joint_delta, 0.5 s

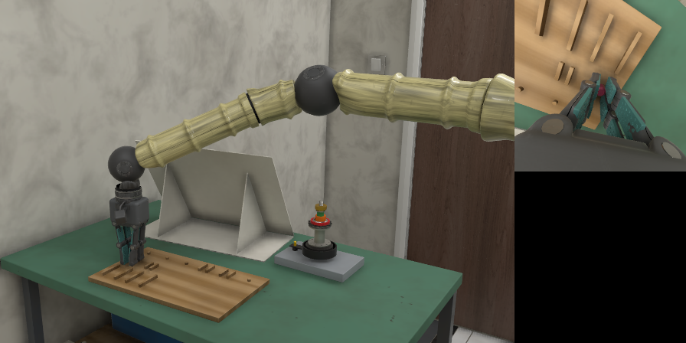R joints 95 34 51 49 -61 -67 116, 966 -460 31, 0 1 -100, 95 -32 0, 12. Torso joints 694. Base. Camera 602 861 614, 4 -96 -27, -100 -4 0

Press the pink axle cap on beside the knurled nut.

R521521510541479492522495 B500500500
